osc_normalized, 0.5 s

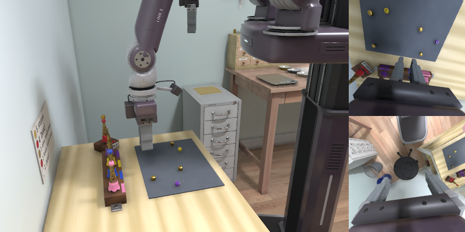R 321 -138 331, 0 0 -100, 0 100 0, 94. L 425 317 86, 0 0 -100, -34 94 0, 21. Base. Camera 285 980 431, 9 -92 -37, -100 -9 -2

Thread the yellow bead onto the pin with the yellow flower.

[0.000, -0.002, 0.000, 0.000, 0.000, 0.000, -1.00, -0.358, -0.500, -0.190, 0.000, 0.000, 0.000, 0.56, 0.000, 0.000, 0.000]
